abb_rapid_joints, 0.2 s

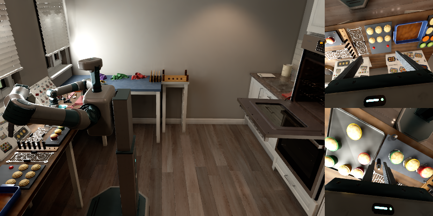R joints 74 61 -78 114 82 -90 35, 534 -353 83, 0 0 -100, -28 96 0, 30. L joints 146 55 -120 132 -74 77 -110, 479 271 356, 33 -1 -94, 1 100 -1, 126. Torso joints 748. Base. Camera -367 1487 1057, -1 -91 -42, -100 1 1
T_ROB_R: MoveAbsJ [73.8,61.1,-78.4,113.9,81.8,-90.4,35.5], vmax, fine, tool0;
T_ROB_R: g_MoveTo 29.5;
T_ROB_L: MoveAbsJ [145.8,54.9,-120.2,132.4,-74.3,76.9,-109.9], vmax, fine, tool0;
T_ROB_L: g_MoveTo 126.3;
Set_torso [748.2];
Set_base [0.0,0.0,0.0];

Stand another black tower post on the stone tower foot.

T_ROB_R: MoveAbsJ [77.1,61.1,-76.5,114.7,85.2,-94.2,36.2], vmax, fine, tool0;
Set_base [0.0,0.1,0.0];
